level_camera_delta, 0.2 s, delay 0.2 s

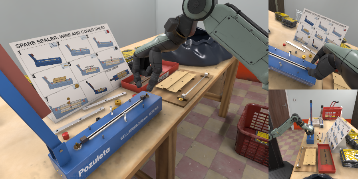R 12 239 471, -19 96 -20, -72 0 69, 11, tips 20 34 149, 21 77 150, 8 52 90, -14 49 80. Base. Camera 352, -4 48 88, 100 9 0

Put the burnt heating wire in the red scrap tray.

R495515496500500500501t500500500i500500500m500500500r500500500 B500500500
